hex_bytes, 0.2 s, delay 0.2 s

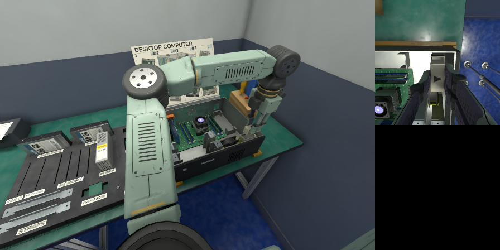R 253 401 411, 0 100 0, 37 0 -93, 23. Base. Camera 513, 0 69 72, 100 0 0

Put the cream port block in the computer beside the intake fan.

7F77FC85D800800800E9D800800800
